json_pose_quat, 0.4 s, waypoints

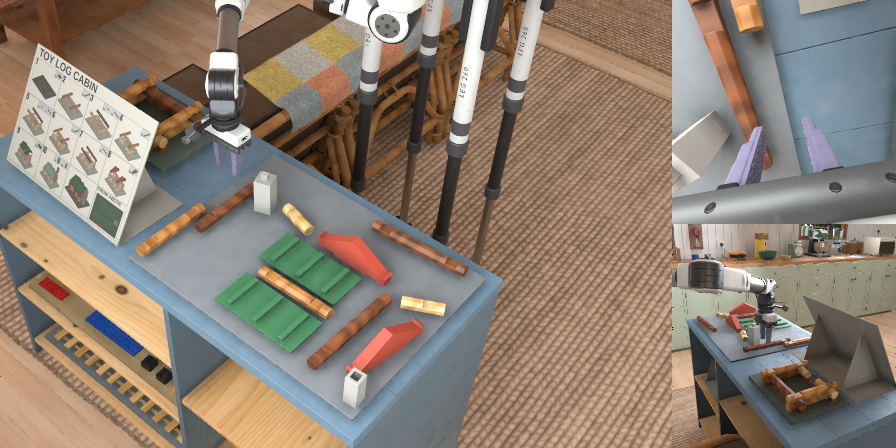R 676 -107 79, -1 1 -100, 7 -100 -1, 40. Base. Camera 1653 1036 1360, -55 -46 -70, -67 74 5
{"arm": {"position": [0.676, -0.107, 0.079], "rotation": [0.007, -0.999, -0.033, 0.006], "gripper": 0.040}, "base": [0.000, 0.000, 0.000]}

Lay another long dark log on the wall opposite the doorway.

{"arm": {"position": [0.750, -0.051, 0.064], "rotation": [0.007, -0.999, -0.037, 0.006]}}
